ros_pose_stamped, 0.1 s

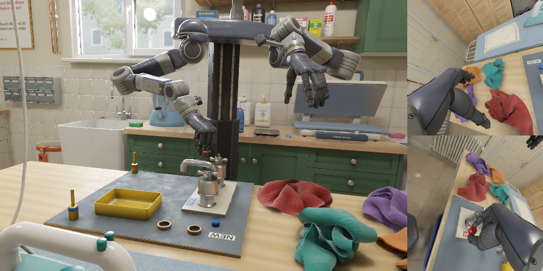R 331 -220 119, 0 0 -100, 75 66 -1, 6, tips 16 32 124, 16 62 125, 7 44 66, -10 42 59, -21 40 54. L 546 -17 310, 0 0 -100, -100 0 0, 96, tips 15 12 123, 21 -106 124, 4 -106 125, -13 -107 122, -28 -104 102. Base. Camera 1223 -492 352, -94 28 -18, 28 96 3
right_pose: {position: {x: 0.3314, y: -0.2202, z: 0.1186}, orientation: {x: -0.409, y: -0.912, z: 0.003, w: 0.000}}
right_gripper: {position: 0.0061}
right_thumb: {thumb_x: 0.0155, thumb_y: 0.0316, thumb_z: 0.1240}
right_index: {index_x: 0.0156, index_y: 0.0616, index_z: 0.1254}
right_middle: {middle_x: 0.0065, middle_y: 0.0436, middle_z: 0.0664}
right_ring: {ring_x: -0.0097, ring_y: 0.0416, ring_z: 0.0592}
right_little: {little_x: -0.0214, little_y: 0.0403, little_z: 0.0537}
left_pose: {position: {x: 0.5459, y: -0.0167, z: 0.3096}, orientation: {x: 0.707, y: -0.707, z: -0.002, w: 0.000}}
left_gripper: {position: 0.0960}
left_thumb: {thumb_x: 0.0150, thumb_y: 0.0120, thumb_z: 0.1231}
left_index: {index_x: 0.0211, index_y: -0.1056, index_z: 0.1242}
left_middle: {middle_x: 0.0040, middle_y: -0.1062, middle_z: 0.1253}
left_ring: {ring_x: -0.0126, ring_y: -0.1069, ring_z: 0.1215}
left_little: {little_x: -0.0282, little_y: -0.1044, little_z: 0.1022}
base: {forward: 0.0000, left: 0.0000, turn_left: 0.000}

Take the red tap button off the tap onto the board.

right_pose: {position: {x: 0.3151, y: -0.2273, z: 0.0949}, orientation: {x: -0.332, y: -0.943, z: -0.002, w: 0.000}}
right_gripper: {position: 0.0000}
right_thumb: {thumb_x: 0.0165, thumb_y: 0.0386, thumb_z: 0.1220}
right_index: {index_x: 0.0166, index_y: 0.0549, index_z: 0.1234}
right_middle: {middle_x: 0.0065, middle_y: 0.0447, middle_z: 0.0650}
right_ring: {ring_x: -0.0098, ring_y: 0.0426, ring_z: 0.0577}
right_little: {little_x: -0.0212, little_y: 0.0413, little_z: 0.0522}
left_pose: {position: {x: 0.5460, y: -0.0165, z: 0.3096}, orientation: {x: 0.707, y: -0.707, z: -0.002, w: 0.000}}
